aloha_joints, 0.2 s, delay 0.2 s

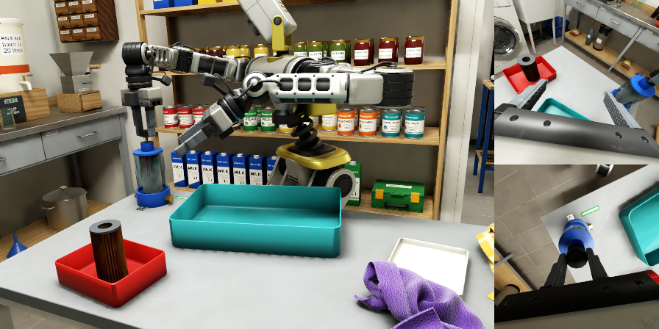R joints 104 -5 -95 49 -75 94 -155, 520 44 209, 0 0 -100, -49 87 0, 37. L joints 84 86 -82 124 67 -39 -152, 495 295 218, 79 -30 -54, -35 -94 0, 109. Torso joints 369. Base. Camera 759 1150 421, -43 -86 -28, -89 46 -5
[1.465, 1.494, -1.430, 2.156, 1.172, -0.673, -2.646, 0.99, 1.813, -0.085, -1.666, 0.863, -1.310, 1.641, -2.704, 0.34, 0.369, 0.000, 0.000, 0.000]

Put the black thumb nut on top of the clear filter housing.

[1.465, 1.494, -1.430, 2.156, 1.172, -0.673, -2.645, 0.99, 1.797, -0.074, -1.673, 0.887, -1.319, 1.621, -2.693, 0.24, 0.369, 0.000, 0.000, 0.000]
